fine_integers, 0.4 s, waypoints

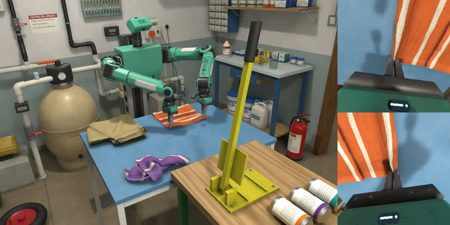R 725 -96 860, 0 0 -100, 100 0 0, 4. L 733 145 860, 1 1 -100, -100 0 -1, 4. Base. Camera 2032 -775 1586, -81 42 -41, 48 88 -5
72480,-9592,86050,-22262,-22165,34,418,73340,14498,86031,-22101,22120,-29,425,0,0,0

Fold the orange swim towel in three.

69755,-9509,89495,-22603,-22508,-806,0,70449,14477,89568,-21790,21785,-813,0,-24,-1,0
